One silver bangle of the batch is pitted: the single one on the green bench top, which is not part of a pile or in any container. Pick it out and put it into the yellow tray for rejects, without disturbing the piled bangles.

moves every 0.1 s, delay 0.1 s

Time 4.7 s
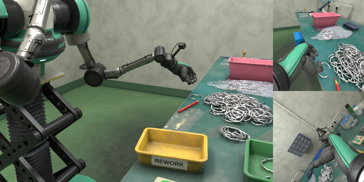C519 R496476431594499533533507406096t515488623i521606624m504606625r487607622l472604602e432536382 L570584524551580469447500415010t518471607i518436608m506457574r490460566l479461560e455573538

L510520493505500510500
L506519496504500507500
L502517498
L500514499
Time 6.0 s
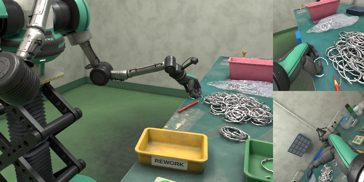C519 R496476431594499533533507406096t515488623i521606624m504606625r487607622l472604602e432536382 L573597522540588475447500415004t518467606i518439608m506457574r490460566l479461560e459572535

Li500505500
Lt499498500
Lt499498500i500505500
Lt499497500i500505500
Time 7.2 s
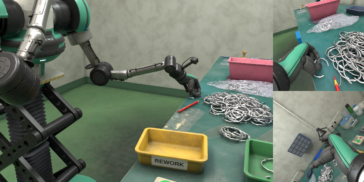C519 R496476431594499533533507406096t515488623i521606624m504606625r487607622l472604602e432536382 L573595522540588475447500415000t518462606i519447608m506457572r490460564l479461557e460572535

R499499500 L499477501499500498500t502485490i504516488m500500497r500500497l501500497
L499472501498500496500t501489493i503512492m500500497l500500498e501499505
L499469501496500494500t501490494i502511493m500500497r500500497l500500498
L499472500496500494500m500500497l500500498
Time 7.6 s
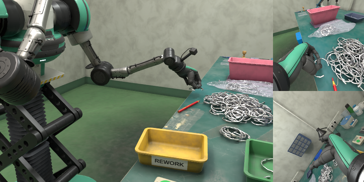C519 R496475431594499533533507406096t515488623i521606624m504606625r487607622l472604602e432536382 L573584522545585472447500415000t518462606i519448608m506457568r491460560l479461554e460572537

L500477500497500495500m500500497r499500497l500499498
L500487500
L500495500m500500497r500499498l500499499
L500499500
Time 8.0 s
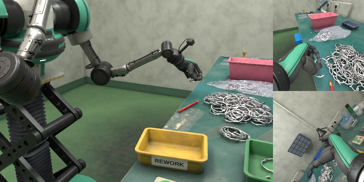C519 R496475431594499533533507406096t515488623i521606624m504606625r487607622l472604602e432536382 L573577522549582470447500415000t519462606i520448609m506457565r490460558l479460552e460571537

hold
Lm500498499r499499499l500499499
hold
hold
Lr500498499
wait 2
L496496491500502499500
L493491480499504498500
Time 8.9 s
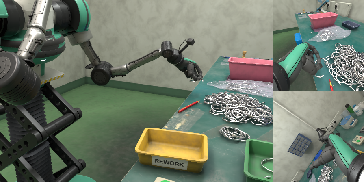C519 R496475431594499533533507406096t515488623i521606624m504606625r487607622l472604602e432536382 L573577522549582470447500415000t519462606i520448609m506455563r490457556l478459551e459572536

L489489471498506497500
L486488464496508495500e490505496
L484488457495512494500e489505500
L483489453495514495500t501489494i502512492e491503503
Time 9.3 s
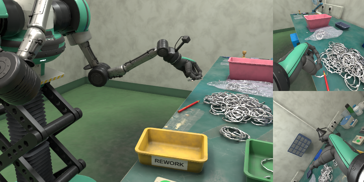C519 R496475431594499533533507406096t515488623i521606624m504606625r487607622l472604602e432536382 L568572507550577461438500421000t519462606i520448609m506455563r490457556l478459551e456574535

L483491451497516496500t501487492i502514490e495501504
L483492451498517498500t502485490i503516488e500499505
L483493450499518500500t502483489i504517487e504499502
L484494451500519500500t503481487i505519485e505498497
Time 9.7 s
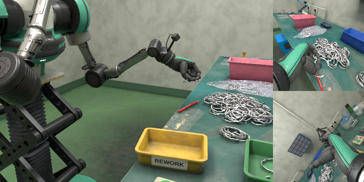C519 R496475431594499533533507406096t515488623i521606624m504606625r487607622l472604602e432536382 L560568485542573447421501438000t518462606i519448609m506455563r490457556l478459551e455574536

L485496452500519500500t503479485i505521483e506498495
L485496452499519500500e507498494
L485498453499519500500e508497493
L485498454500519500500e510496492
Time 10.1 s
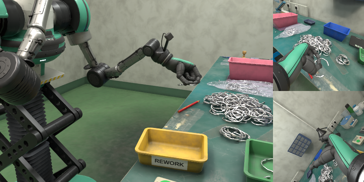C519 R496476431594499533533507406096t515488623i521606624m504606625r487607622l472604602e432536382 L552567464526573437407501463000t518462607i519448609m507455563r490457556l478459551e458573533

L485499454500519500500
L486500453500519500500
L486500453502519501500
L486500454505518501500e524487489
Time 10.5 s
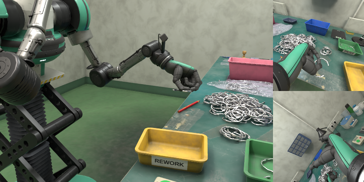C519 R496475431594499533533507406096t515488623i521606624m504606625r487607622l472604602e432536382 L544567443507574433400501490000t518462607i519448609m506455563r490457556l478459551e463570527

L486501455508517500500e528483489
L486502455510516500500e530479486
L486503453510515499500e529476482
L486504453511514498500e530472480
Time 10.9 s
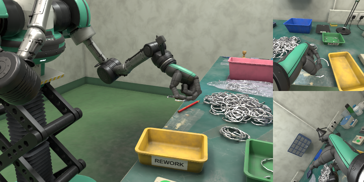C519 R496475431594499533533507406096t515488623i521606624m504606625r487607622l472604602e432536382 L537568423491582443401500516000t518462607i519448609m506455563r490457556l478459551e476562521

L484506452511514497500e528469476
L485509452511513497500e518472468
L486511457509511497500
L487512463507509497500
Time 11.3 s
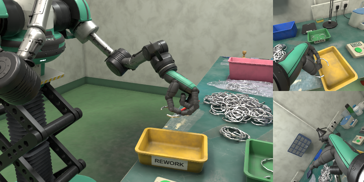C519 R496475431594499533533507406096t515488623i521606624m504606625r487607622l472604602e432536382 L530572404485590460407500536000t518462607i519448609m506455563r490457556l478459551e483550508

L490512472505506498500
L494511481503504499500
L498507491
L499502497500500499500t503481486i505519483
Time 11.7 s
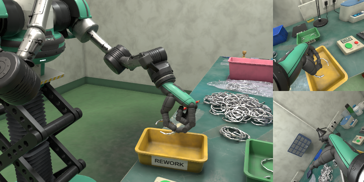C519 R496475431594499533533507406096t515488623i521606624m504606625r487607622l472604602e432536382 L525577393484593468410500544000t518462607i519448609m506455563r490457556l478459551e482547499

Lt502485490i504516487m500500499r500500499l500499499
Lt502489493i503512491
L500500500t501490494i502511492
L497506499502500499500
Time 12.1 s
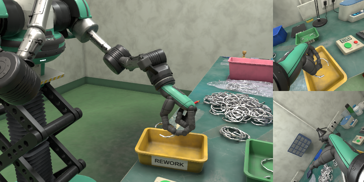C519 R496475431594499533533507406096t515488623i521606624m504606625r487607622l472604602e432536382 L525577393485593468410500544000t518462607i519448609m507455562r490457555l478458550e482548499

L494514498504501498500m500500501
L495520498505501498500
L497523498505501498500
L499523499
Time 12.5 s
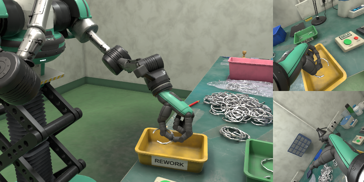C519 R496475431594499533533507406096t515488623i521606624m504606625r487607622l472604602e432536382 L524584392487596473411500545000t519462607i520448609m507455563r490457555l478458550e480548497

L500521499501500499500e501499500
L501517500e504497501
L502513501t501489494i502512491r500500501l501500501e502498501
L501511500t501490494
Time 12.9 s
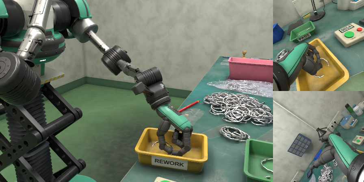C519 R496475431594499533533507406096t515488623i521606624m504606625r487607622l472604602e432536382 L524593392488596475411500545000t519462607i520448609m507455563r490457555l478458550e480548497

L500508500i502511492
L499504500
hold
Lt501489494i503511492
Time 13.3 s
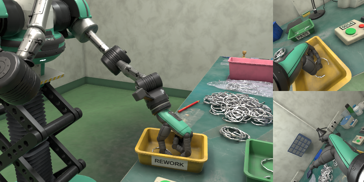C519 R496475431594499533533507406096t515488623i521606624m504606625r487607622l472604602e432536382 L524596392488596475411500545000t519462607i519448608m507455563r490457556l478458551e480548497

Lt501487492i503513490
Lt501489493i503511492
L500500500t500496498i501504498
Lt500501500i500499500
L500499500t500502500
Lt500503500i500498500
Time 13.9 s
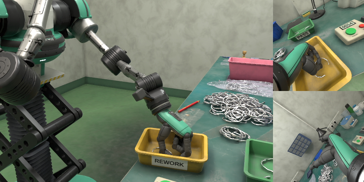C519 R496475431594499533533507406096t515488623i521606624m504606625r487607622l472604602e432536382 L524596392488596475411500545000t519463607i519448608m507455563r490457556l478458551e480548497

Lt500503500i499497500
L500497500t500505500i499492500m500501503r500502502l500501502
L500492500t499510500i498487500m500502507r500502504l500501503
L500487500t498513501i498484500m500500506r500503504l501502505
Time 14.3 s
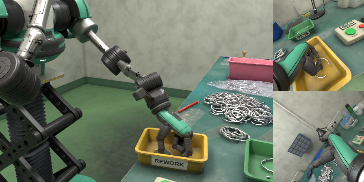C519 R496475431594499533533507406096t515488623i521606624m504606625r487607622l472604602e432536382 L524594392488596475411500545007t518469607i518439608m507456566r490458558l478459553e480548497

L500479500t497513501i498485499m500500506r500501506l500501503
L500473500t499508501m500500505l501502503
L499465501498500501500t499503499r500500504l500502503
L498459503496500502500i500499500m500500502e510493509
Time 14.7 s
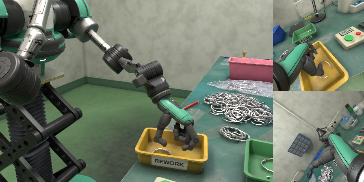C519 R496475431594499533533507406096t515488623i521606624m504606625r487607622l472604602e432536382 L524583392488596474411501545026t516481607i516425607m507456573r490460564l479461557e482546498

L496458508491500505500t500500499m500500501r500500502l500500502
L493462514486501507500
L490468519484501508500
L488472522484500508500e502513535
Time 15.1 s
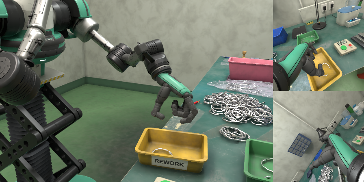C519 R496475431594499533533507406096t515488623i521606624m504606625r487607622l472604602e432536382 L521566397479588458411501545026t516481606i516425607m507456574r490460566l479461559e485549508

L486476523485500508500e501512537
L485480524486501507500
L486485521489501505500
L489490517493500504500
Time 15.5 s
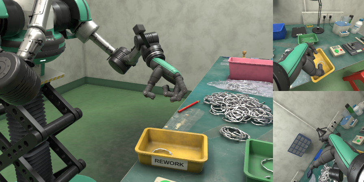C519 R496475431594499533533507406096t515488623i521606624m504606625r487607622l472604602e432536382 L515557406472576441411501545026t516481606i516425607m507456574r490460566l479461559e484554522

L493495509
hold
L500500500
hold
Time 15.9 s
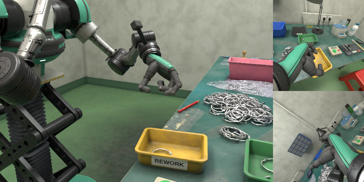C519 R496475431594499533533507406096t515488623i521606624m504606625r487607622l472604602e432536382 L513555409470573439411500545026t516481606i516425607m507456574r490460566l479461559e483555525

hold
hold
hold
hold
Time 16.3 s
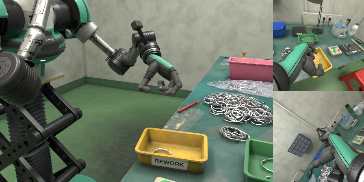C519 R496475431594499533533507406096t515488623i521606624m504606625r487607622l472604602e432536382 L513555409470573439411500545026t516481606i516425607m507456574r490460566l479461559e483555525

hold
hold
hold
hold
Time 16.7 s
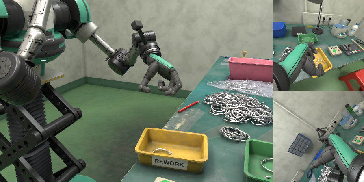C519 R496475431594499533533507406096t515488623i521606624m504606625r487607622l472604602e432536382 L513555409470573439411500545026t516481606i516425607m507456574r490460566l479461559e483555525

done
